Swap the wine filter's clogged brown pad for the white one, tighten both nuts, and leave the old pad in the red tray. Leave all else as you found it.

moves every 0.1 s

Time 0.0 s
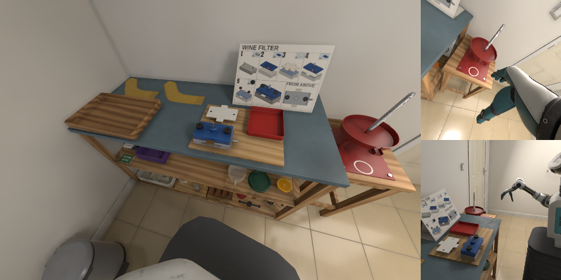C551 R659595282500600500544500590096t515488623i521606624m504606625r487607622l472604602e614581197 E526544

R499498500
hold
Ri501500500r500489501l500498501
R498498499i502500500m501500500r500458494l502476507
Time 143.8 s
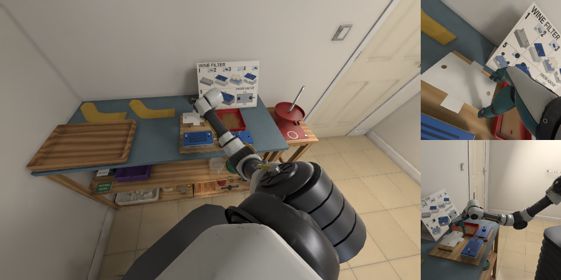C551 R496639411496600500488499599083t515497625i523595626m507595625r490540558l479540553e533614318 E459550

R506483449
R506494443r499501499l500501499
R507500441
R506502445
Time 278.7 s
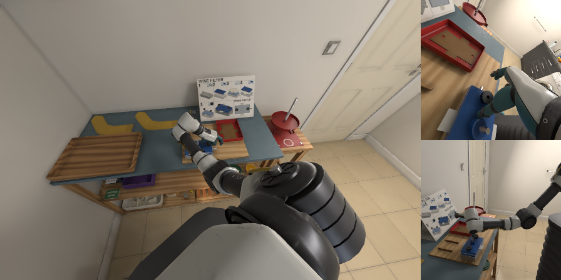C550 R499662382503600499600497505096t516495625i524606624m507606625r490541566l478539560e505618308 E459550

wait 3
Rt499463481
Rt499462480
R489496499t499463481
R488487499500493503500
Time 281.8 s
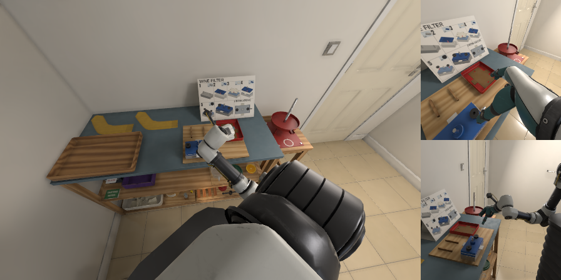C550 R511636379470582548585500553096t515488623i524606624m507606625r490541566l478539560e548630284 E459550

hold
hold
hold
hold
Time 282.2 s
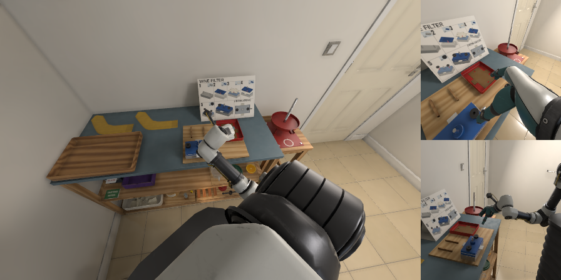C550 R511636379470582548585500553096t515488623i524606624m507606625r490541566l478539560e548630284 E459550

done
